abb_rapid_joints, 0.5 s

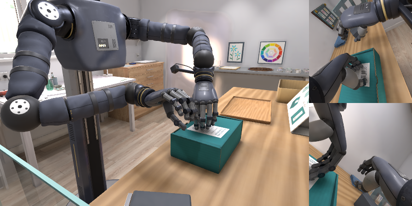R joints 29 33 -66 114 -48 -79 77, 563 -147 1000, 75 -25 -61, 62 -1 78, 29, tips 15 25 124, 21 69 125, 4 68 125, -13 69 122, -27 71 109. L joints 82 25 -102 89 82 -37 -2, 545 -17 943, 2 1 -100, -39 92 0, 35, tips 15 -22 125, 22 -72 126, 4 -72 126, -13 -72 122, -28 -74 109. Torso joints 776. Base. Camera 755 -584 1195, -54 79 -29, 83 56 -2
T_ROB_R: MoveAbsJ [28.9,33.5,-65.5,113.9,-48.4,-79.1,76.7], vmax, fine, tool0;
T_ROB_R: g_MoveTo 28.5;
T_ROB_R: Set_thumb [14.7,24.9,124.4];
T_ROB_R: Set_index [21.3,68.7,125.4];
T_ROB_R: Set_middle [3.6,68.3,125.4];
T_ROB_R: Set_ring [-12.7,69.1,121.5];
T_ROB_R: Set_little [-27.2,70.8,108.9];
T_ROB_L: MoveAbsJ [81.6,24.9,-102.5,88.5,82.2,-36.9,-2.0], vmax, fine, tool0;
T_ROB_L: g_MoveTo 35.2;
T_ROB_L: Set_thumb [15.0,-22.0,124.7];
T_ROB_L: Set_index [21.7,-72.3,125.6];
T_ROB_L: Set_middle [4.5,-72.1,125.6];
T_ROB_L: Set_ring [-12.7,-72.4,122.0];
T_ROB_L: Set_little [-27.5,-74.4,108.8];
Set_torso [775.8];
Set_base [0.0,0.0,0.0];

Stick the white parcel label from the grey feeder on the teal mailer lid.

T_ROB_R: MoveAbsJ [34.7,49.5,-59.3,117.4,-20.2,-57.1,79.2], vmax, fine, tool0;
T_ROB_R: g_MoveTo 28.7;
T_ROB_R: Set_thumb [14.8,24.7,124.4];
T_ROB_R: Set_middle [3.7,68.4,125.4];
T_ROB_R: Set_ring [-12.6,69.1,121.5];
T_ROB_L: MoveAbsJ [80.4,24.7,-102.8,88.2,81.4,-36.3,-1.9], vmax, fine, tool0;
T_ROB_L: g_MoveTo 34.2;
T_ROB_L: Set_thumb [15.2,-22.0,124.8];
T_ROB_L: Set_index [21.4,-71.4,125.2];
T_ROB_L: Set_middle [3.5,-71.0,125.5];
T_ROB_L: Set_ring [-12.7,-72.3,122.1];
T_ROB_L: Set_little [-27.6,-74.2,108.8];
Set_base [-0.1,0.0,0.0];
